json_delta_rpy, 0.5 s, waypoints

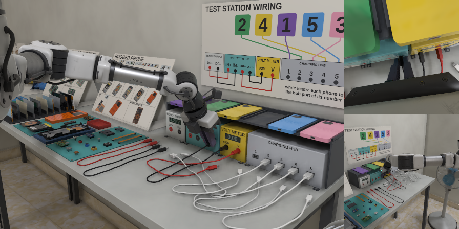R 891 -104 43, 48 -14 -87, -29 -96 0, 11. Camera -11 -479 407, 84 47 -27, 49 -87 -1

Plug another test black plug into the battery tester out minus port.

{"arm": {"position": {"x": -1.1, "y": 0.1, "z": 0.1}, "rotation": {"roll": 0.3, "pitch": 0.2, "yaw": 0.4}, "grip": 0.24}}
